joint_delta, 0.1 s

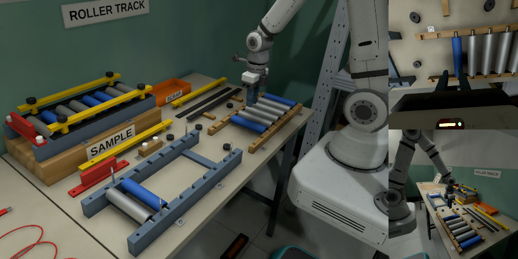R joints 7 17 130 0 34 -9, 444 -49 131, 0 0 -100, 4 -100 0, 24. Torso joints 539. Base. Camera -51 850 622, 55 -65 -52, -75 -66 2

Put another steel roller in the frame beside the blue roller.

R542530496501474457519 B500500500
